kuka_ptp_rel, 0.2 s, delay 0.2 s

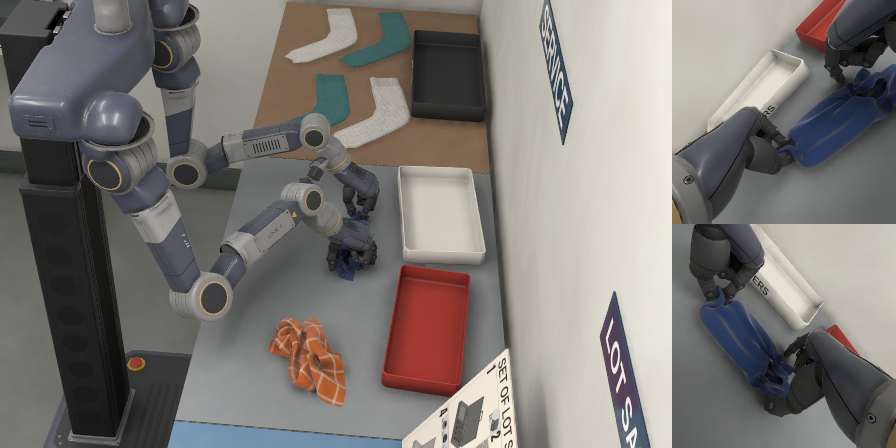R joints 16 31 -70 86 5 -66 40, 496 26 815, 4 0 -100, 95 31 4, 51, tips 15 0 124, 15 89 125, 6 44 75, -10 40 66, -21 39 59. L joints -16 9 19 97 6 -68 -15, 503 184 817, 2 0 -100, -98 17 -2, 0, tips 14 -36 125, 17 -51 125, 6 -45 63, -10 -43 56, -22 -42 51. Torso joints 604. Base. Camera 508 -1518 2175, -3 78 -63, 100 7 4

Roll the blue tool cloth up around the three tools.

R: PTP_REL {A1 -0.08, A2 0.08, A3 0.06, A4 -0.16, A5 0.10, A6 0.07, A7 -0.01}
R: GRIP(22.9)
R: SET_thumb({thumb_x 0.8, thumb_y 12.6, thumb_z -1.0})
R: SET_index({index_x 0.2, index_y -12.8, index_z -1.0})
R: SET_middle({middle_x 0.0, middle_y 0.0, middle_z -1.0})
R: SET_ring({ring_x 0.0, ring_y -1.0, ring_z -2.0})
R: SET_little({little_x 1.0, little_y 0.0, little_z -2.0})
L: PTP_REL {A1 0.03, A2 0.11, A3 0.01, A4 -0.17, A5 -0.01, A6 0.02, A7 -0.05}
